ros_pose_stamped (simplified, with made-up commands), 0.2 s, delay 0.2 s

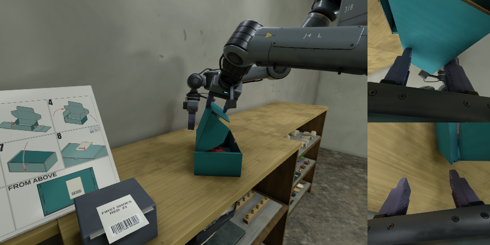R 611 -182 89, 6 13 -99, 0 99 13, 66. L 507 -16 218, 21 -66 -72, 97 3 26, 56. Base. Camera 553 663 349, 11 -96 -28, -99 -11 -1
right_pose: {position: {x: 0.6114, y: -0.1823, z: 0.0887}, orientation: {x: 0.001, y: 0.997, z: 0.067, w: 0.031}}
right_gripper: {position: 0.0665}
left_pose: {position: {x: 0.5071, y: -0.0157, z: 0.2182}, orientation: {x: 0.678, y: 0.631, z: -0.160, w: 0.340}}
left_gripper: {position: 0.0555}
base: {forward: 0.0000, left: 0.0000, turn_left: 0.000}

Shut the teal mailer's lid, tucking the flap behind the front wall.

right_pose: {position: {x: 0.6255, y: -0.1777, z: 0.0837}, orientation: {x: 0.002, y: 0.998, z: 0.066, w: 0.013}}
right_gripper: {position: 0.0940}
left_pose: {position: {x: 0.4684, y: -0.0174, z: 0.1759}, orientation: {x: 0.680, y: 0.631, z: -0.161, w: 0.338}}
left_gripper: {position: 0.0547}
base: {forward: -0.0001, left: 0.0000, turn_left: 0.000}
